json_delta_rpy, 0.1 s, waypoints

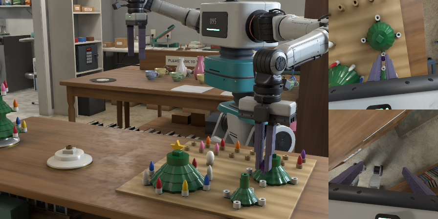R 404 -176 1032, 0 0 -100, 0 -100 0, 128. L 345 636 828, 0 -1 -100, -56 83 0, 12. Base. Camera 955 1465 1203, -37 -90 -23, -92 38 0

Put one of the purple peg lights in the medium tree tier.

{"right": {"position": {"x": -0.1, "y": -0.1, "z": 0.0}}, "left": {"position": {"x": -0.6, "y": 0.7, "z": -1.1}, "rotation": {"roll": 0.3, "pitch": -0.1, "yaw": 0.0}, "grip": 0.07}, "base": {"forward": -0.1, "left": 0.0, "turn_left": 0.0}}
